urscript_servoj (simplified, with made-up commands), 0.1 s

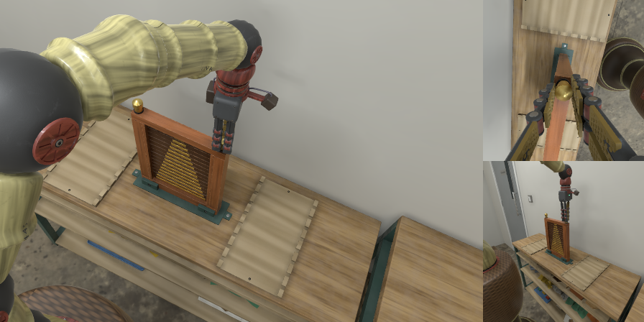R joints 9 6 25 88 0 61 -112, 582 -88 369, -1 0 -100, -98 -21 1, 24. Torso joints 249. Base. Camera 72 -278 1103, 54 15 -83, 42 -90 12
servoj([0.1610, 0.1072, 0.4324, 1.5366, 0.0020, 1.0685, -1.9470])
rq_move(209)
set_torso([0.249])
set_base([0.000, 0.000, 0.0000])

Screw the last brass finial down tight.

servoj([0.1624, 0.1084, 0.4315, 1.5352, 0.0050, 1.0699, -1.4398])
rq_move(228)
set_base([0.000, 0.000, 0.0001])
